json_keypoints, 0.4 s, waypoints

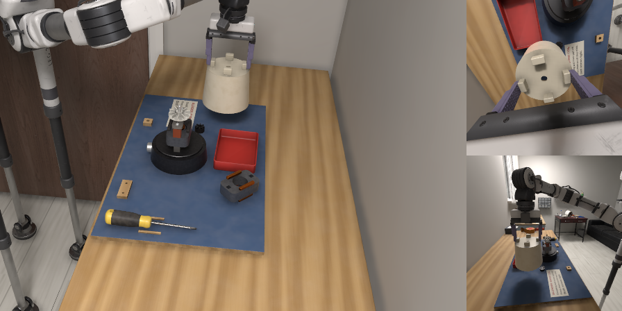R 701 206 221, 0 -1 -100, -94 -33 0, 95. Base. Camera 1122 -900 827, -26 75 -61, 92 38 8
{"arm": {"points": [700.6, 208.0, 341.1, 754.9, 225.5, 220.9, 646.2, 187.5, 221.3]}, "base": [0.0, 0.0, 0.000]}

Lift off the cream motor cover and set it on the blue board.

{"arm": {"points": [710.4, 248.0, 268.2, 760.3, 264.3, 148.1, 660.9, 229.7, 148.2]}, "base": [-0.1, -0.3, 0.000]}
